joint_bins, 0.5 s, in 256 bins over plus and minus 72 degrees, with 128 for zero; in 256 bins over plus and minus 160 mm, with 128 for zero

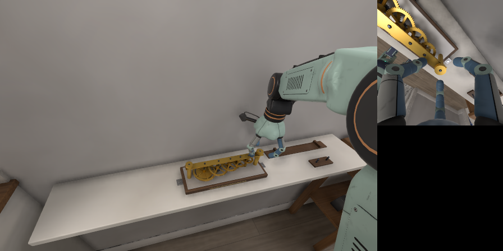R joints 22 8 100 5 62 52, 408 -162 103, -1 0 -100, 24 -97 -1, 60, tips 0 -38 147, 33 19 147, -33 19 146. Torso joints 156. Base. Camera 65 190 558, 75 -18 -63, -23 -97 0

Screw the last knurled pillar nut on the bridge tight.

131 119 125 128 140 126 108 128 128 128 128 128 128 128 128 128 128 128 128 128
